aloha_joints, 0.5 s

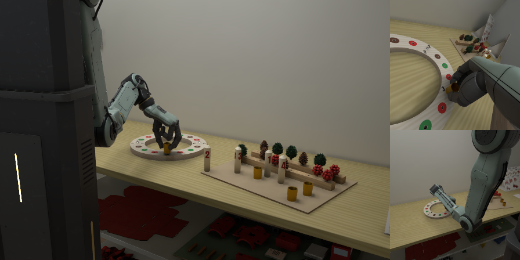R joints -6 7 103 -39 -107 78, 531 -75 57, 1 0 -100, 9 -100 0, 20, tips 19 37 148, 31 77 150, 8 75 149, -13 52 67. Torso joints 647. Base. Camera -813 -559 506, 93 26 -26, 27 -96 1
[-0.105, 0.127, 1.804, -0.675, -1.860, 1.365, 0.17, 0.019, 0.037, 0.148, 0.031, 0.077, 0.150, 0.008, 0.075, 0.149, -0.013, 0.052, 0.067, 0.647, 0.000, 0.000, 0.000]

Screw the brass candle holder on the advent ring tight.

[-0.103, 0.107, 1.828, -0.669, -1.819, 1.299, 0.20, 0.019, 0.036, 0.148, 0.031, 0.079, 0.150, 0.007, 0.076, 0.150, -0.013, 0.052, 0.067, 0.647, 0.000, 0.000, 0.000]
